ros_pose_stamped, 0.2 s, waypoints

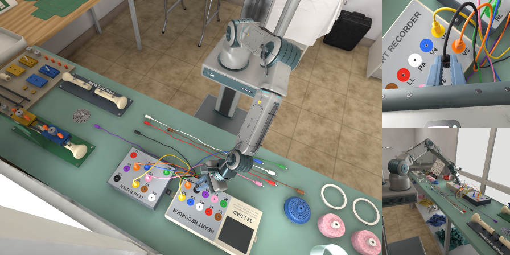R 709 152 112, 37 -39 -84, -71 -70 1, 12. Base. Camera 951 207 958, -46 -21 -86, -49 87 5
pose: {position: {x: 0.7087, y: 0.1524, z: 0.1115}, orientation: {x: 0.886, y: -0.370, z: 0.256, w: 0.113}}
gripper: {position: 0.0119}
base: {forward: 0.0000, left: 0.0000, turn_left: 0.000}

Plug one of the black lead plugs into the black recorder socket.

pose: {position: {x: 0.7091, y: 0.1527, z: 0.1058}, orientation: {x: 0.886, y: -0.370, z: 0.256, w: 0.113}}
gripper: {position: 0.0000}
